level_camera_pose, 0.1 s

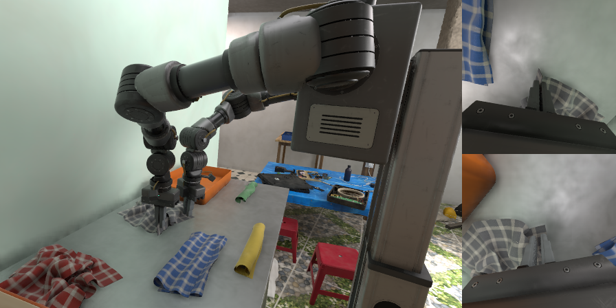R -130 427 869, -8 99 7, 74 11 -67, 9. L -200 414 746, 0 100 1, -98 0 21, 2. Base. Camera 452, 2 21 98, 100 -8 0
R468607467492599507574511433009 L450604437500600501402500521002 B500500500

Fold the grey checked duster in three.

R467609467492599507574511433010 L450604437500600501402500521000
